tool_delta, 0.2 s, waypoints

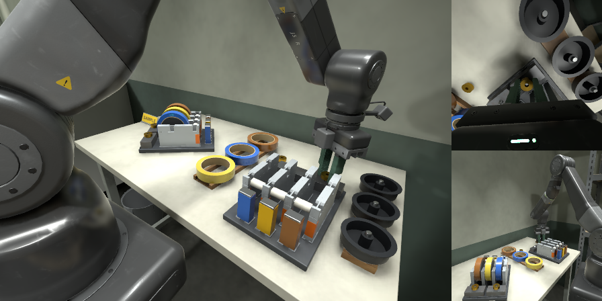R 239 273 406, 0 100 0, 25 0 -97, 25. Base. Camera 331, 0 46 89, 100 -1 0

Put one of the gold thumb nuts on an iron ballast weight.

R499500501500500557475 B500500500
